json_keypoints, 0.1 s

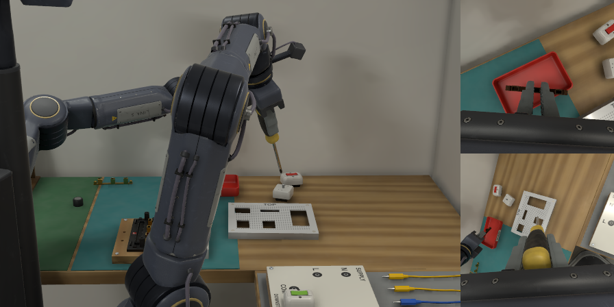R 443 -255 291, 49 -7 -87, -67 -66 -33, 29. L 709 -31 88, 49 -10 -86, -19 -98 0, 10. Base. Camera -839 -609 726, 89 30 -35, 32 -95 0
{"right": {"points": [384.2, -246.8, 395.3, 459.9, -239.1, 299.4, 427.0, -271.4, 283.2]}, "left": {"points": [649.4, -18.9, 191.3, 705.7, -45.5, 87.6, 711.5, -16.2, 87.6]}, "base": [0.0, 0.0, 0.000]}

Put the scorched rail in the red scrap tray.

{"right": {"points": [384.2, -246.5, 395.5, 450.2, -248.4, 294.9, 436.8, -261.7, 288.3]}, "left": {"points": [655.4, -19.8, 181.8, 713.8, -41.0, 78.7, 717.4, -21.3, 78.6]}}
